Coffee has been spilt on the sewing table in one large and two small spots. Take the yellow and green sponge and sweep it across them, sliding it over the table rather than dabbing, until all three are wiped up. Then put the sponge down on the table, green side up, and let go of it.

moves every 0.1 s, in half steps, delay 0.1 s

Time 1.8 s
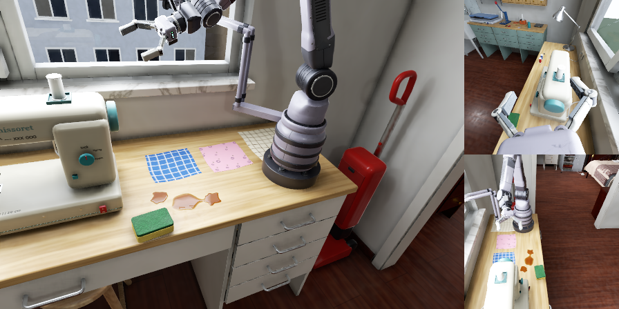C534 R449541412424536446436471571092

hold
R502504494504496500500
R503512486510492501500
R508528469522482500500
R514546453534470501500
R521568440550456504500
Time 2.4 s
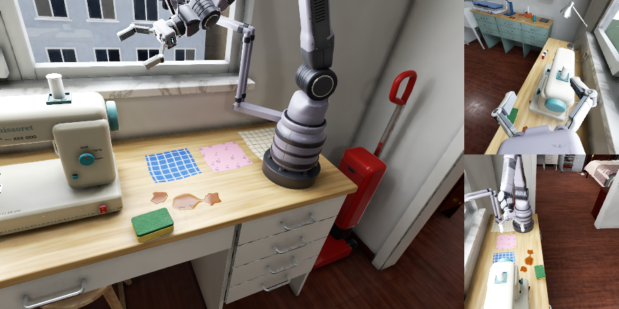C534 R450545407429542444430464562092

R529588432565444507500
R531600435571436512500
R532606443574432516500
R529608456574432518500
R525608464574430522500
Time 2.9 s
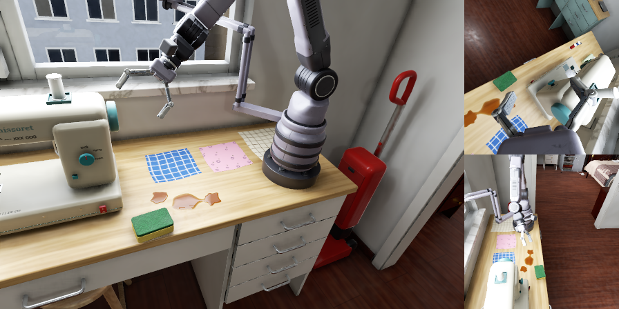C534 R457569391454571447421440489092

R524606472570428525500
R520604478566424525500
R519604480562422525500
R517602483556418524500
R515584485544432519500
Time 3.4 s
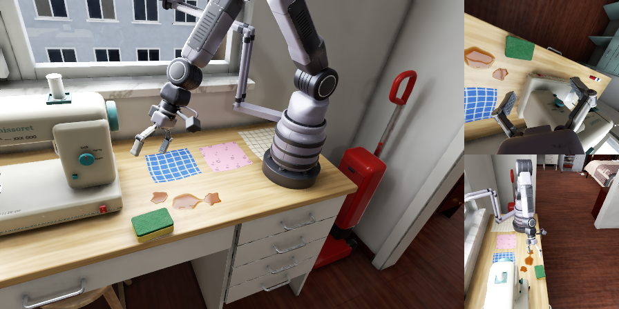C534 R463597384464588469469458415092

R509556491529454514500
R508536493519470511500
R508530493515474509500
R508530493513476509500
R508530495513476509500
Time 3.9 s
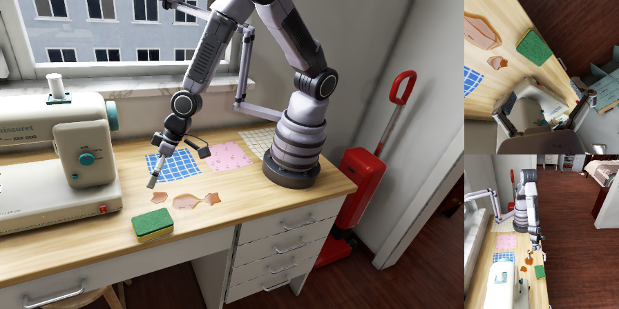C534 R465610382464591477508478403092

R508532495513474509500
R513546491517462511500
R519560488521450512500
R521554488519454511500
R515538493513468507500
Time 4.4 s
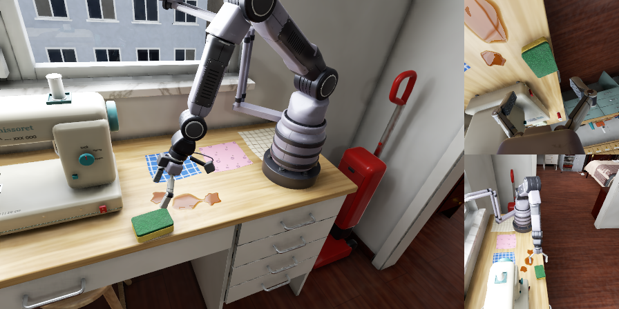C534 R469622379463591479541495409092

R508520495506484504500
hold
hold
hold
R498508498500500500500
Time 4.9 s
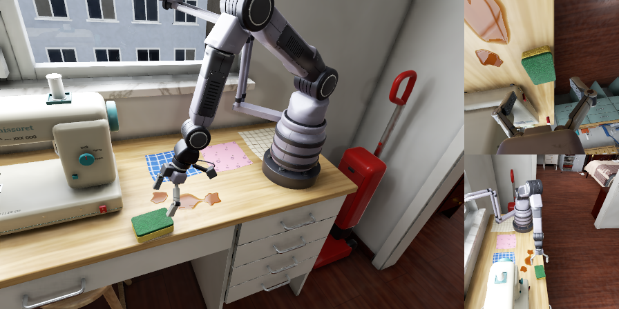C534 R470626379463591479551500414092

R494520496500498500500
R485536493
R479546490500498500500
R479550488
R481548489500500500489
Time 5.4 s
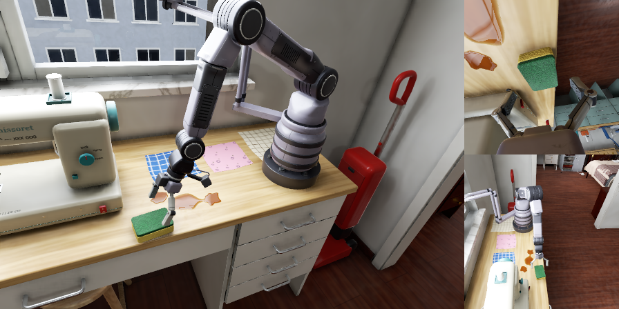C534 R467634377464591478552500414092

R483538491
R487526493500500500460
R494514496500500500460
R498506498500500500462
R500504500
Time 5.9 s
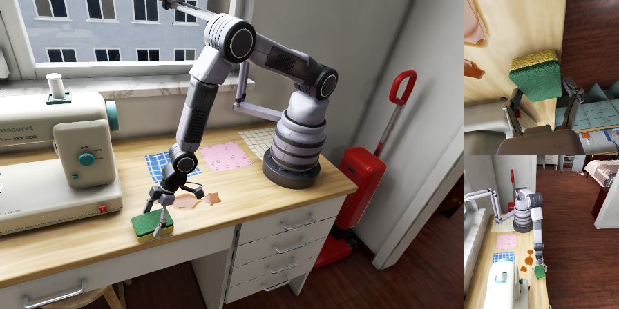C534 R464641375464591478552500414068

R502504500
hold
hold
hold
R505506512
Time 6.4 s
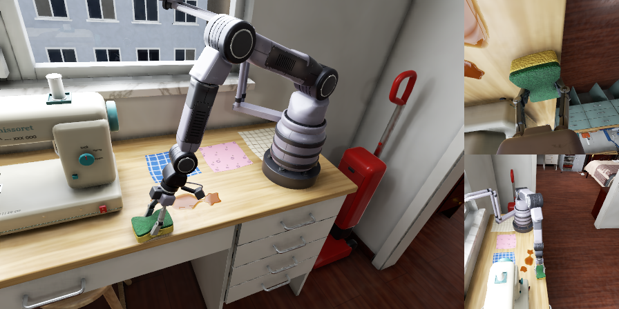C534 R464641375464591478552500414045

R510506525500498500500
R522506544500496498500
R533504562
R540504569
R544504571502500498500
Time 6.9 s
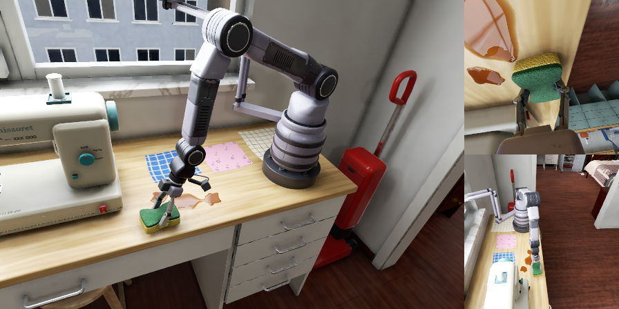C534 R468641384464590477553500415045

R552504568502502498500
R559504562502504498500
R568504551502502498500
R575504538502498498500
R580504528504494498500
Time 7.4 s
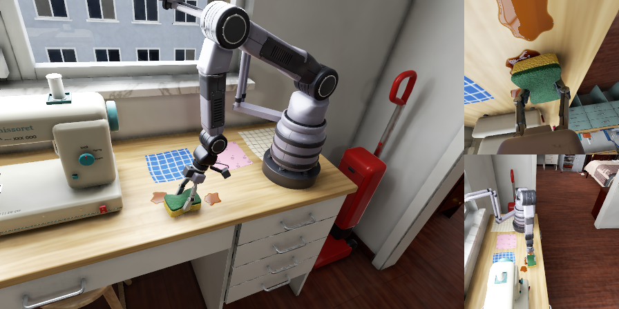C534 R481641398464591478552500415045

R582504522504492498500
R580504522502492496500
R570504527
R545504537502502498500
R515504543502510498500
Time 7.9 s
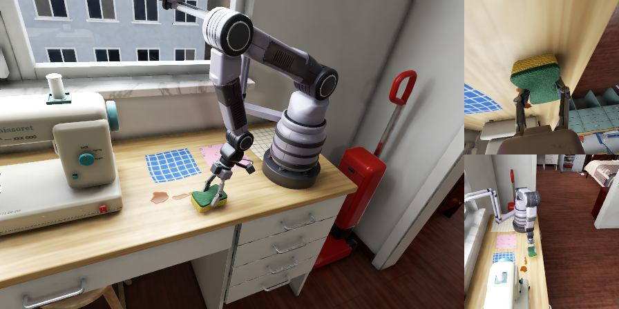C534 R501641405467591477556500417045

R480502532502512498500
R453502512500510500500
R433502489500508502500
R426504478500506502500
R420502476500506502500
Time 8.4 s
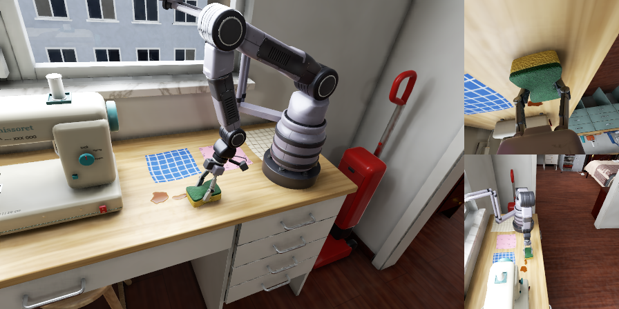C534 R492642408465592480549500413045

R418502480498508500500
R417502491498510500500
R416502501500510502500
R416502507500510502500
R420504508500510502500
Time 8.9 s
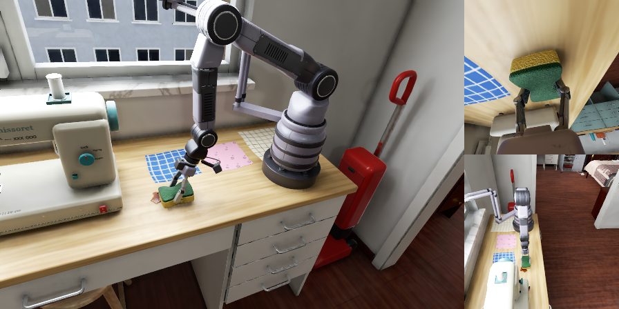C534 R472641406463591482543500410045

R435504495
R452502476500500502500
R474502450500492502500
R494504430500486500500
R510504423500484500500
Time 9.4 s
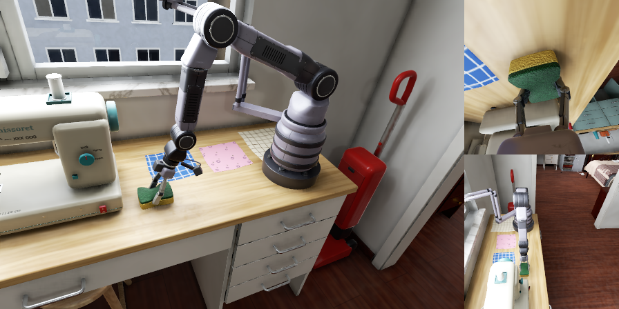C534 R459641400462591482543500410045

R516504424500484500500
R517504440500486500500
R513504461498490500500
R508504479
R503504490
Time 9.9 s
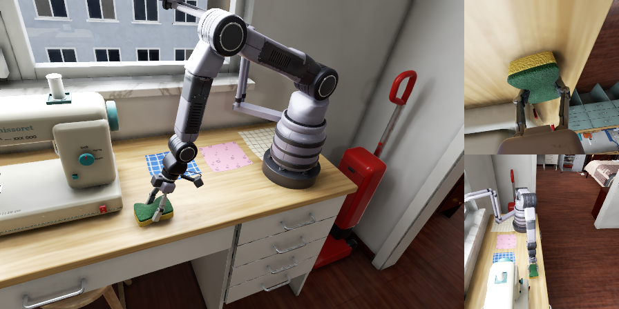C534 R462641386464591478553500415045

hold
hold
R502502498500498498540
R502500498500500498540
R502500498500500500540
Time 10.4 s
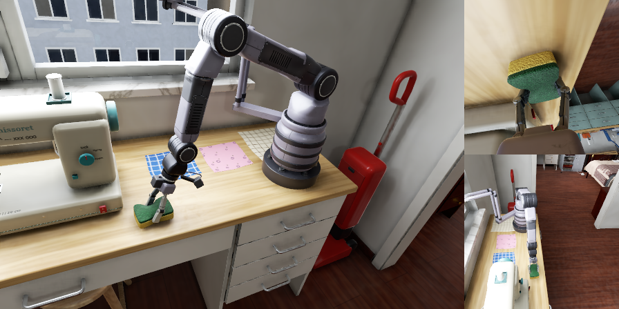C534 R462641385464591478553500415049

R502496500500500500539
R506486504
R511470507
R521446514
R532424520
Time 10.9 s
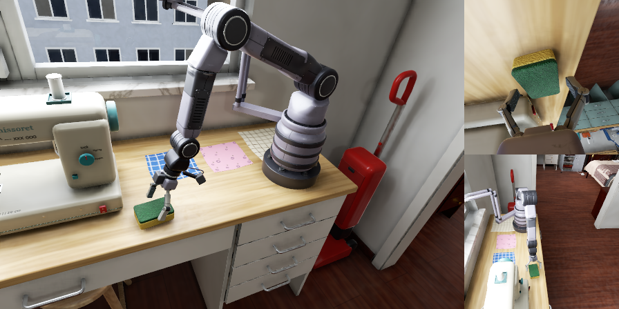C534 R464637386464591478553500415086

R536412521
R534414521
R526434518
R517456511
R508478505
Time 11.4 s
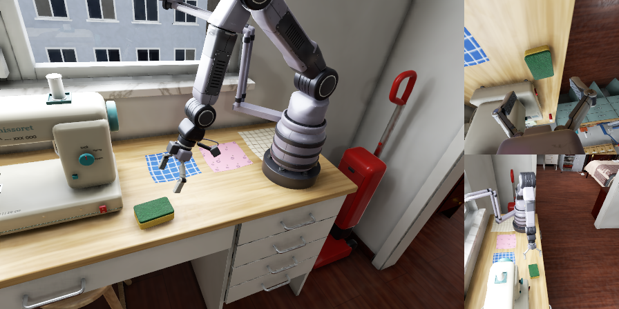C534 R472617391464591478553500415092

hold
R500500500
hold
hold
hold
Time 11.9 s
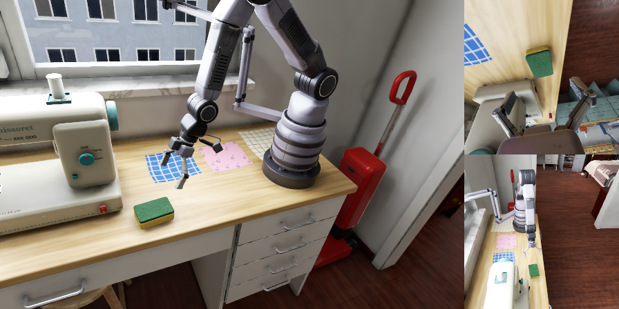C534 R473616392464591478553500415092

hold
hold
hold
hold
hold
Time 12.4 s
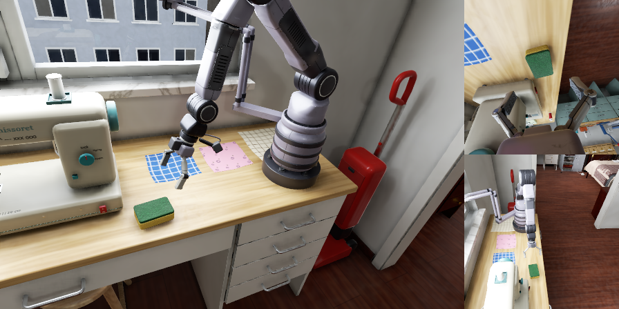C534 R473616392464591478553500415092

hold
hold
hold
hold
hold
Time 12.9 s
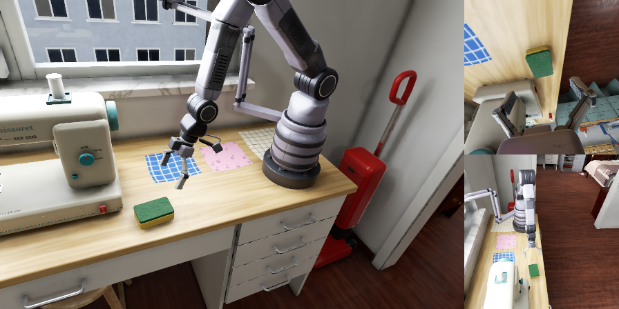C534 R473616392464591478553500415092

hold
hold
hold
hold
hold
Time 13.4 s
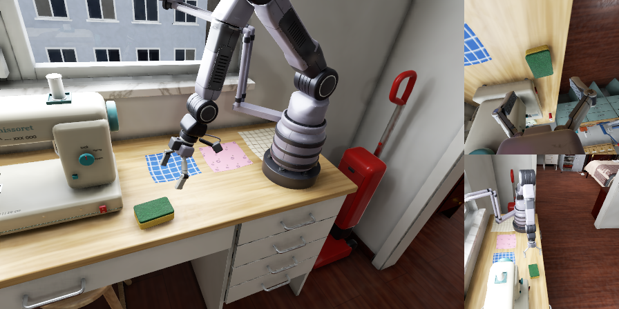C534 R473616392464591478553500415092

done
